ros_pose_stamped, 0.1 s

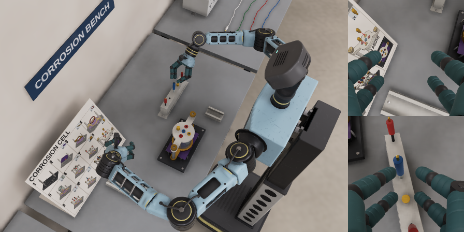R 539 -113 981, 8 70 -71, 99 -12 0, 22, tips 19 -19 131, 19 19 131, -19 19 131, -19 -19 131. L 512 363 1070, 29 -60 -74, -90 -43 0, 59, tips 19 38 131, 19 -38 131, -19 -38 131, -19 37 131. Base. Camera 49 750 2329, 25 -43 -87, -84 -54 3
right_pose: {position: {x: 0.5392, y: -0.1129, z: 0.9809}, orientation: {x: -0.691, y: -0.614, z: -0.286, w: 0.254}}
right_gripper: {position: 0.0224}
right_thumb: {thumb_x: 0.0188, thumb_y: -0.0191, thumb_z: 0.1312}
right_index: {index_x: 0.0186, index_y: 0.0195, index_z: 0.1314}
right_middle: {middle_x: -0.0186, middle_y: 0.0189, middle_z: 0.1310}
right_ring: {ring_x: -0.0186, ring_y: -0.0186, ring_z: 0.1306}
left_pose: {position: {x: 0.5118, y: 0.3630, z: 1.0704}, orientation: {x: 0.788, y: -0.500, z: 0.303, w: 0.191}}
left_gripper: {position: 0.0594}
left_thumb: {thumb_x: 0.0189, thumb_y: 0.0380, thumb_z: 0.1312}
left_index: {index_x: 0.0186, index_y: -0.0376, index_z: 0.1310}
left_middle: {middle_x: -0.0186, middle_y: -0.0377, middle_z: 0.1311}
left_ring: {ring_x: -0.0186, ring_y: 0.0375, ring_z: 0.1310}
base: {forward: 0.0000, left: 0.0000, turn_left: 0.000}

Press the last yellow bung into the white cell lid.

right_pose: {position: {x: 0.5390, y: -0.1126, z: 0.9680}, orientation: {x: -0.691, y: -0.614, z: -0.286, w: 0.254}}
right_gripper: {position: 0.0222}
right_thumb: {thumb_x: 0.0188, thumb_y: -0.0196, thumb_z: 0.1308}
right_index: {index_x: 0.0186, index_y: 0.0194, index_z: 0.1315}
right_middle: {middle_x: -0.0186, middle_y: 0.0183, middle_z: 0.1304}
right_ring: {ring_x: -0.0186, ring_y: -0.0183, ring_z: 0.1307}
left_pose: {position: {x: 0.5118, y: 0.3630, z: 1.0703}, orientation: {x: 0.788, y: -0.500, z: 0.303, w: 0.191}}
left_gripper: {position: 0.0595}
left_thumb: {thumb_x: 0.0189, thumb_y: 0.0382, thumb_z: 0.1312}
left_index: {index_x: 0.0186, index_y: -0.0378, index_z: 0.1307}
left_middle: {middle_x: -0.0186, middle_y: -0.0384, middle_z: 0.1310}
left_ring: {ring_x: -0.0186, ring_y: 0.0378, ring_z: 0.1310}
base: {forward: -0.0001, left: 0.0001, turn_left: 0.000}
